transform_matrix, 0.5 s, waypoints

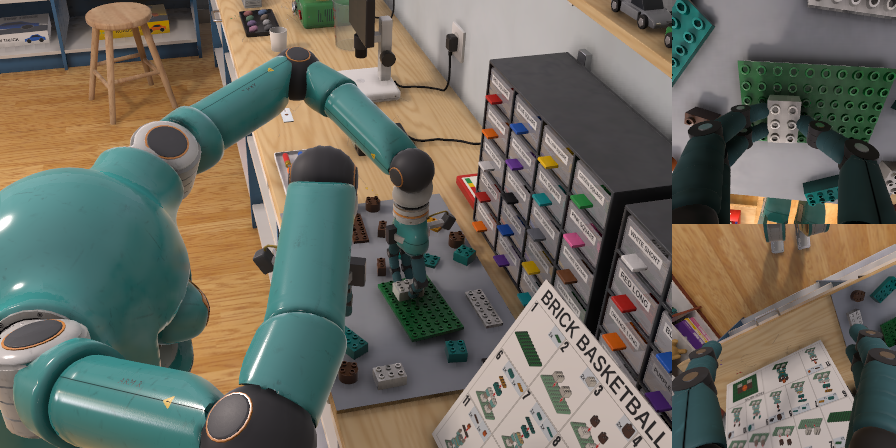R 366 -102 277, 0 1 -100, 9 100 1, 126, tips 0 -75 146, 12 74 147, -12 74 147. L 470 308 49, 2 0 -100, 40 -92 1, 25, tips 0 21 144, 12 -22 146, -12 -21 146. Base. Camera 446 -827 955, -8 82 -57, 100 9 -1
right matrix: -0.996 0.092 0.001 0.366 0.092 0.996 0.008 -0.102 0.000 0.008 -1.000 0.277; gripper: 0.126; thumb: 0.000 -0.075 0.146; index: 0.012 0.074 0.147; middle: -0.012 0.074 0.147
left matrix: 0.917 0.399 0.021 0.470 0.399 -0.917 0.003 0.308 0.020 0.005 -1.000 0.049; gripper: 0.025; thumb: 0.000 0.021 0.144; index: 0.012 -0.022 0.146; middle: -0.012 -0.021 0.146
base: 0.000 0.000 0.000

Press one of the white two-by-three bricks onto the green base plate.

left matrix: 0.917 0.399 0.019 0.466 0.399 -0.917 0.004 0.307 0.018 0.004 -1.000 0.040; gripper: 0.011; thumb: 0.000 -0.006 0.133; index: 0.012 0.000 0.138; middle: -0.012 0.000 0.138
